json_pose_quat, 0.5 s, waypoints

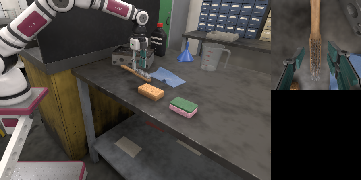R 485 -621 922, 0 0 -100, 61 -79 0, 48. Camera -402 -585 1281, 86 -2 -50, -2 -100 1
{"arm": {"position": [0.485, -0.621, 0.922], "rotation": [0.000, -0.947, -0.322, -0.002], "gripper": 0.048}}

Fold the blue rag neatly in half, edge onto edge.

{"arm": {"position": [0.485, -0.619, 0.882], "rotation": [-0.004, -0.945, -0.326, -0.004]}}
